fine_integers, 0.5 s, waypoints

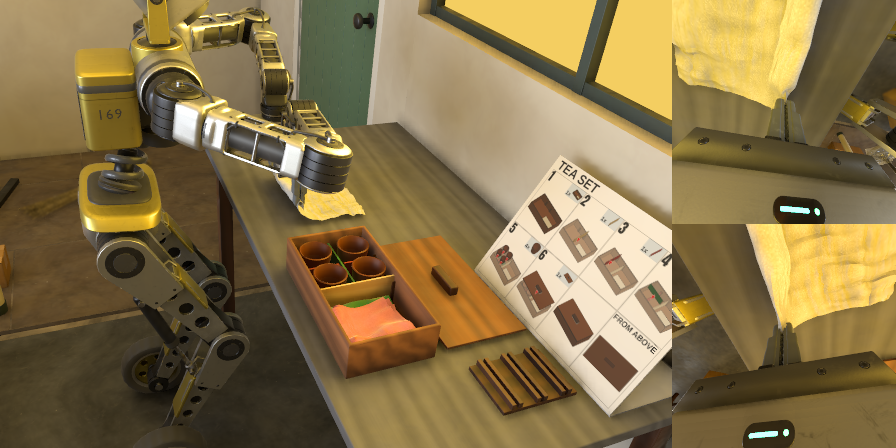R 316 -135 68, 0 0 -100, 100 3 0, 2. L 308 68 68, 0 1 -100, -100 -5 0, 2. Base. Camera -58 -1337 803, 31 79 -53, 94 -32 7
31604,-13489,6792,-21823,-22597,47,196,30816,6834,6781,-22724,21635,103,206,0,0,0

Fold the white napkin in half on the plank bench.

29633,-13503,5437,-21814,-22593,52,0,28749,6810,5392,-22735,21648,120,364,-2,-1,1
